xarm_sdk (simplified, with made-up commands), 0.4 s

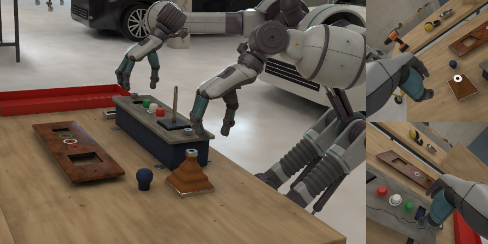R 710 28 167, 1 -1 -100, 98 19 1, 76, tips 21 10 153, 30 106 155, 6 106 154. L 655 596 198, 1 1 -100, -98 -19 -1, 43, tips 22 -27 153, 30 -90 154, 6 -90 155. Base. Camera 1107 1713 606, -30 -90 -31, -95 30 6
right.set_servo_cartesian([709.8, 27.9, 167.0, 179.6, 0.5, 100.8])
right.set_gripper_position(544)
right.move_thumb(21.0, 9.6, 153.2)
right.move_index(29.8, 106.3, 154.7)
right.move_middle(5.7, 106.1, 154.3)
left.set_servo_cartesian([654.7, 596.1, 197.7, -179.6, 0.3, -79.2])
left.set_gripper_position(304)
left.move_thumb(21.6, -26.7, 153.3)
left.move_index(29.8, -89.7, 154.1)
left.move_middle(6.1, -89.7, 154.6)
base.move(0.0, 0.0, 0.0)

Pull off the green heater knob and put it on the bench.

right.set_servo_cartesian([691.6, 73.7, 129.6, 179.6, 0.5, 101.0])
right.set_gripper_position(546)
right.move_thumb(21.1, 9.8, 153.2)
right.move_index(29.8, 106.8, 154.7)
right.move_middle(5.8, 105.8, 154.3)
left.set_servo_cartesian([654.7, 596.2, 197.8, -179.6, 0.2, -79.3])
left.set_gripper_position(303)
left.move_thumb(21.7, -26.6, 153.3)
left.move_index(29.8, -89.8, 154.0)
left.move_middle(6.1, -89.7, 154.5)
base.move(-0.1, 0.0, 0.0)
